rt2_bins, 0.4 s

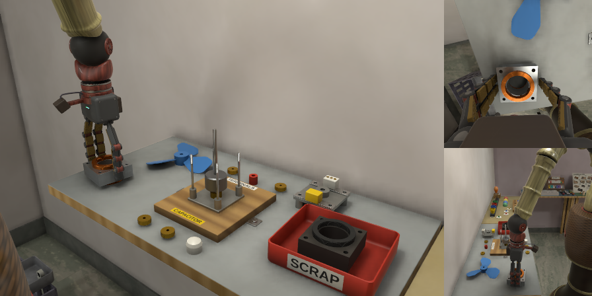R 449 423 31, 0 0 -100, 8 -100 0, 99. Camera 171 -415 422, 54 75 -38, 80 -59 -1

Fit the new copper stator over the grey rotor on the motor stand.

0 128 128 128 128 128 128 121
